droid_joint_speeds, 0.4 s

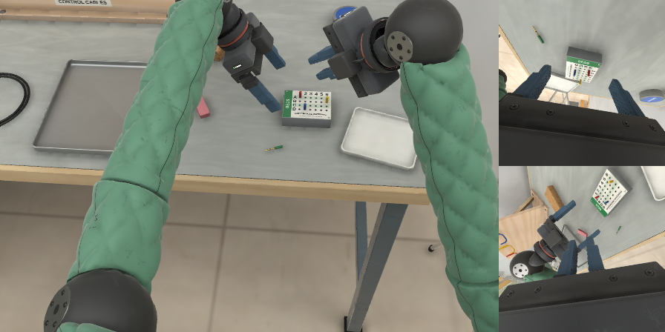R joints 20 -1 -2 124 7 -99 85, 766 -191 189, 69 15 -71, -70 -12 -71, 16. L joints 60 4 -56 62 80 -94 -79, 866 -170 79, -32 -42 -85, 79 -61 0, 97. Torso joints 758. Camera 300 187 754, 52 -27 -81, -51 -86 -5

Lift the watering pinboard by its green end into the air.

[0.04, 0.01, 0.04, -0.04, 0.09, -0.10, -0.03, 0.85, -0.02, -0.01, -0.01, -0.02, -0.02, 0.03, -0.02, 0.12, 0.000]
